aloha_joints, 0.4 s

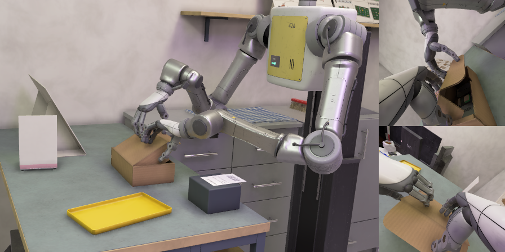R joints 21 16 -32 119 11 -97 40, 564 -107 141, -10 8 -99, 99 10 -9, 69, tips 12 8 134, 25 93 135, 6 94 135, -11 94 132. L joints 20 29 -44 111 42 -33 -19, 586 -3 112, 39 -39 -84, -29 81 -51, 69, tips 12 -8 134, 25 -93 136, 7 -94 135, -11 -94 132. Torso joints 861. Base. Camera 1051 1382 522, -38 -90 -22, -93 37 6
[0.358, 0.506, -0.769, 1.932, 0.727, -0.579, -0.327, 0.66, 0.012, -0.008, 0.134, 0.025, -0.093, 0.136, 0.007, -0.094, 0.135, -0.011, -0.094, 0.132, 0.370, 0.275, -0.554, 2.073, 0.185, -1.699, 0.698, 0.66, 0.012, 0.008, 0.134, 0.025, 0.093, 0.135, 0.006, 0.094, 0.135, -0.011, 0.094, 0.132, 0.861, 0.000, 0.000, 0.000]

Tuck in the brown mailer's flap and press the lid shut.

[0.429, 0.498, -0.731, 1.873, 0.745, -0.680, -0.231, 0.66, 0.012, -0.008, 0.133, 0.025, -0.092, 0.135, 0.007, -0.094, 0.135, -0.011, -0.094, 0.132, 0.342, 0.282, -0.566, 2.074, 0.150, -1.640, 0.696, 0.67, 0.012, 0.008, 0.134, 0.025, 0.093, 0.135, 0.006, 0.094, 0.135, -0.011, 0.094, 0.132, 0.861, 0.000, 0.000, 0.000]
